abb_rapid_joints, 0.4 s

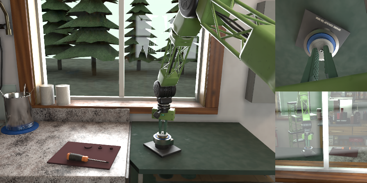R joints 17 58 92 0 29 34, 902 -257 87, 0 0 -100, 78 63 0, 14. Torso joints 885. Base. Camera 69 490 581, 79 -56 -24, -57 -82 1
MoveAbsJ [17.0,58.5,92.1,0.1,29.2,34.2], vmax, fine, tool0;
g_MoveTo 13.7;
Set_torso [884.5];
Set_base [0.0,0.0,0.0];

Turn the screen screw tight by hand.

MoveAbsJ [16.9,58.6,91.8,-0.2,29.7,-3.4], vmax, fine, tool0;
g_MoveTo 13.2;
Set_base [0.1,0.1,0.0];
